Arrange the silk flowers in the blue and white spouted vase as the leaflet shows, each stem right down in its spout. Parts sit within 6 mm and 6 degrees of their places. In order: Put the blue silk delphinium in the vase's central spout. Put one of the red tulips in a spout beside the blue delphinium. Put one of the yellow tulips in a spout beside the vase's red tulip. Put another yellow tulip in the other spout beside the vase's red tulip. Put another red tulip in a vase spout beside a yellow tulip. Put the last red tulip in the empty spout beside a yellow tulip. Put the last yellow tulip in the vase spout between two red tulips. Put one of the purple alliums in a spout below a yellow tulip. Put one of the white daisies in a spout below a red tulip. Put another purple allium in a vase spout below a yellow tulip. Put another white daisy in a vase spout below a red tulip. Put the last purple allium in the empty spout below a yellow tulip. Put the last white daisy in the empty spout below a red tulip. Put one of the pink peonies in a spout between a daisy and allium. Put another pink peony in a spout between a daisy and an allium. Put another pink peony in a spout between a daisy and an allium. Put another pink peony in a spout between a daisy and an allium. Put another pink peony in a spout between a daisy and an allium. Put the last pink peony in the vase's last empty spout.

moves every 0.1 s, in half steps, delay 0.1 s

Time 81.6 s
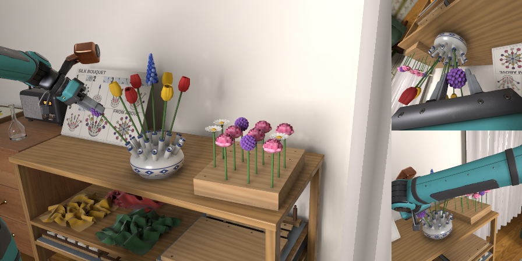C519 R421591550571567521446534577039

R506514501
hold
hold
R498502499
hold
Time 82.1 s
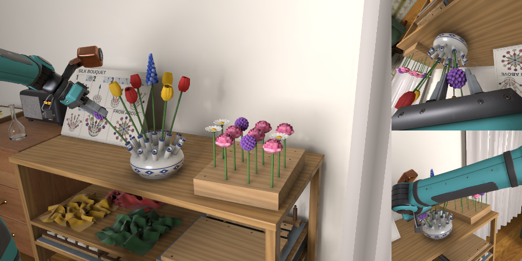C519 R421592550572567521446534577039

hold
hold
R500502500500500500527
hold
hold
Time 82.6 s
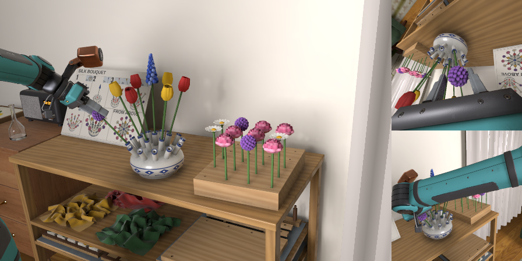C519 R421592550571567522445534577067

hold
R496500500
R489490499
R481476497
R479448489499500502500
R480424477500502504500
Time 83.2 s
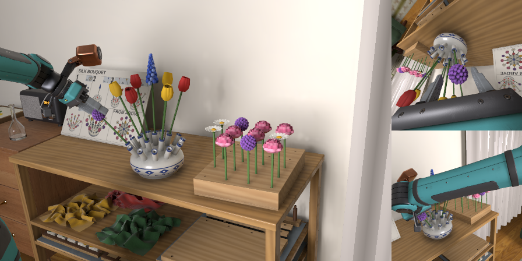C519 R420589549571567521445534577066

R495400460500506509500
R513388446500508513500
R542388438501510516500
R565396436500510518500
R588412439501512521500
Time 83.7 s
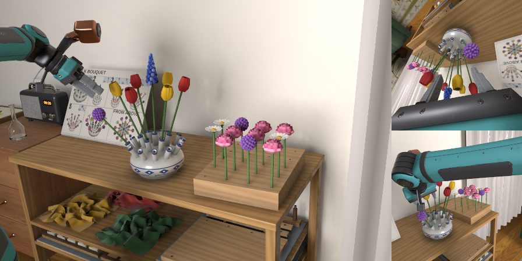C519 R423569540566573518446529579066

R603430446501514521500
R614450454500514522500
R622466462500514522500
R629480470500514522500
R636488478502516523500
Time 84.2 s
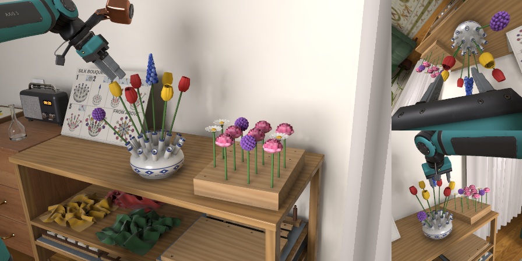C519 R445558530555583514450520584066

R640500487501518525500
R645510496500518527500
R644522502500516527500
R643534509500516527500
R638546515499516524500
